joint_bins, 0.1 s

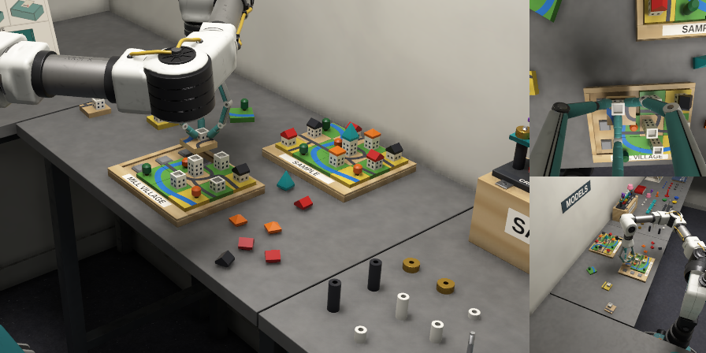R joints 99 60 -86 104 -87 96 -12, 499 -254 76, 0 0 -100, -55 -84 0, 21, tips 0 -17 199, 16 9 199, -13 8 198. Torso joints 277. Base. Camera -401 -1537 833, 56 67 -48, 77 -63 1

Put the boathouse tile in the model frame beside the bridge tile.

127 129 127 128 127 126 128 10 128 129 128 128 128 128 128 128 128 128 128 128 128
